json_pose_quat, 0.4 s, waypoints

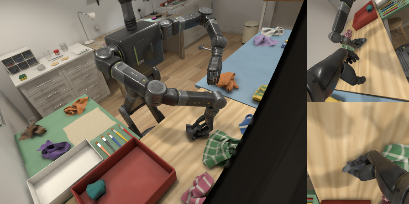R 433 -41 837, -49 -71 -51, 29 42 -86, 1, tips 16 38 124, 21 55 125, 4 54 125, -13 50 122, -27 52 109. L 347 246 968, 2 -7 -100, -37 92 -7, 62, tips 15 -8 124, 21 -85 125, 4 -85 125, -13 -86 122, -28 -88 110. Base. Camera 843 -561 1619, -63 44 -64, 68 72 -17
{"right": {"position": [0.433, -0.041, 0.837], "rotation": [0.147, -0.260, -0.829, 0.473], "gripper": 0.001, "thumb": [0.016, 0.038, 0.124], "index": [0.021, 0.055, 0.125], "middle": [0.004, 0.054, 0.125], "ring": [-0.013, 0.050, 0.122], "little": [-0.027, 0.052, 0.109]}, "left": {"position": [0.347, 0.246, 0.968], "rotation": [0.006, -0.191, 0.981, -0.036], "gripper": 0.062, "thumb": [0.015, -0.008, 0.124], "index": [0.021, -0.085, 0.125], "middle": [0.004, -0.085, 0.125], "ring": [-0.013, -0.086, 0.122], "little": [-0.028, -0.088, 0.110]}, "base": [0.000, 0.000, 0.000]}

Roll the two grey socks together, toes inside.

{"right": {"position": [0.436, -0.038, 0.837], "rotation": [0.110, -0.271, -0.883, 0.366], "gripper": 0.015, "thumb": [0.015, 0.032, 0.125], "index": [0.021, 0.061, 0.126], "middle": [0.003, 0.061, 0.125], "ring": [-0.013, 0.061, 0.122], "little": [-0.028, 0.063, 0.109]}, "left": {"position": [0.347, 0.245, 0.968]}}
